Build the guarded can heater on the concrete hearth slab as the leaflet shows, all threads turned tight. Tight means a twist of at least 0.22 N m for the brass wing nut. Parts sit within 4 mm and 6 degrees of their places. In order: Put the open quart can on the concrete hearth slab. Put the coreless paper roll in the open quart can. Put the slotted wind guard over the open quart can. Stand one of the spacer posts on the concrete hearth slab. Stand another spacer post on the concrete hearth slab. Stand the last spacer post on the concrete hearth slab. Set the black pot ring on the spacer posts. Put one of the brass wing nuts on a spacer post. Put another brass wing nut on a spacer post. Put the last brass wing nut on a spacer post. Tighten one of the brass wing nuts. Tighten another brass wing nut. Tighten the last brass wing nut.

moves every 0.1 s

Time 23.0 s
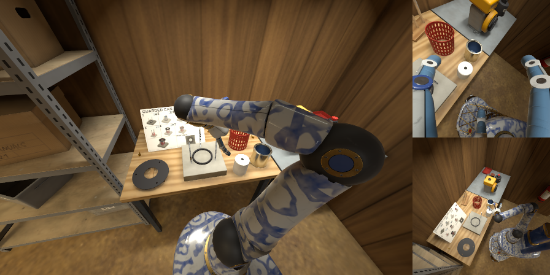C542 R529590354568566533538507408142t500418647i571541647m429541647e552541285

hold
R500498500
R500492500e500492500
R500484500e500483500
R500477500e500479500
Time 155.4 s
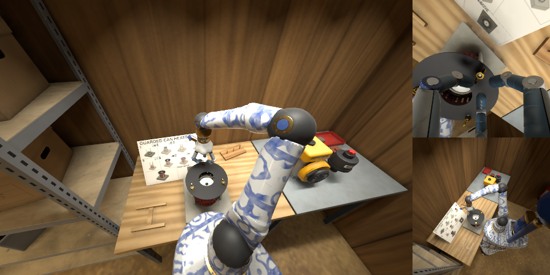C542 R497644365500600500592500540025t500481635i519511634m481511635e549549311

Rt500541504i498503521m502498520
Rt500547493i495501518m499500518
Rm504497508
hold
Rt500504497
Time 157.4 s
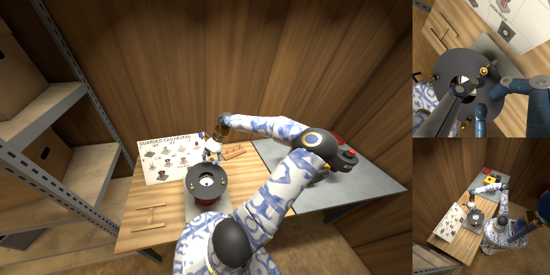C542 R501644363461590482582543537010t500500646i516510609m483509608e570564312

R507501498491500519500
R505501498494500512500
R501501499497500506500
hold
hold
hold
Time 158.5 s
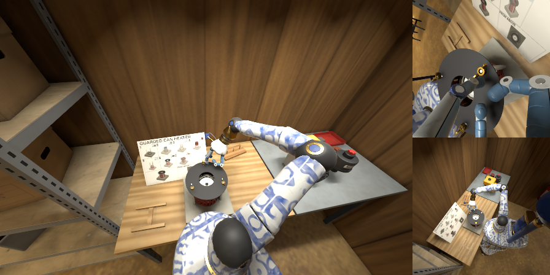C542 R502648364447581476574559533010t500500646i516510609m483509608e580577314

R480501484
R476500496t500499501
R478500511
R490501523
R504501528t500498502
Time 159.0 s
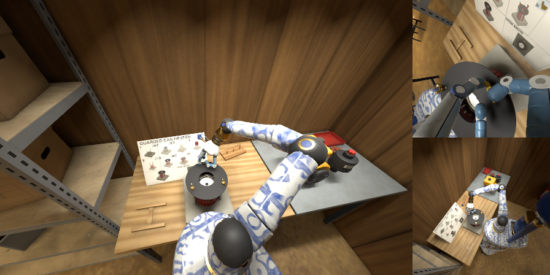C542 R493648365447581475574559533010t500500647i516510609m483509608e576577320

R517500523t500499501
R524500512
R523500495
R517500481e513498481
R503499474t500504498
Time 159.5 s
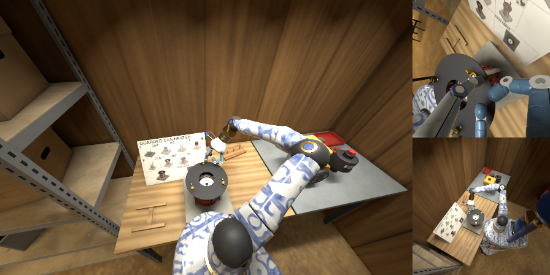C542 R502648367447581476574559533011t500498648i516510609m483509608e579579317

R490499473t500503498
R479500482
R475500496
R479501512t500497501
R489501524t500496502
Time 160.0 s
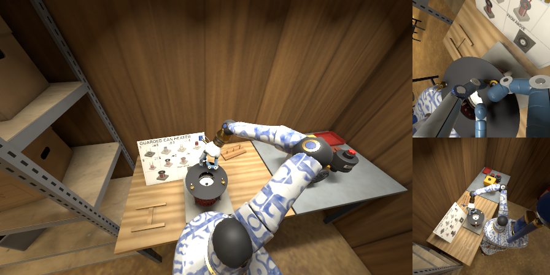C542 R493648362447581476574558533011t500503645i516510609m483509608e577576318

R504501527
R516500524t500498501
R523500511e508508497
R524500496t500503498
R516500481t500504498
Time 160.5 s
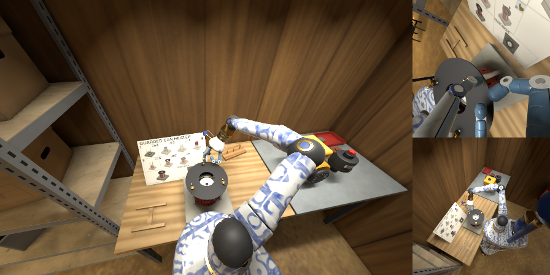C542 R501648370446581476574559533012t500496648i516510609m483509608e578580319

R504499473t500505498
R490499474t500503499
R479500481
R475501496t500498501
R478500512t500496502
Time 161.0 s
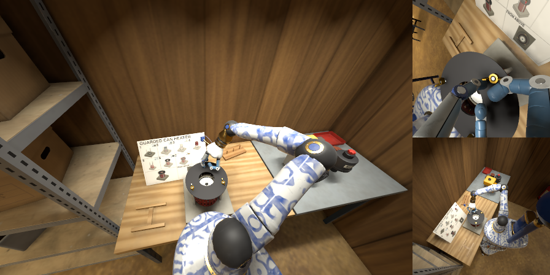C542 R495649360447581476574558533012t500504645i516510609m483509608e578575316

R491500524
R503501528t500496502e495513517
R516501523t500498501
R524500512
R523500495t500503499
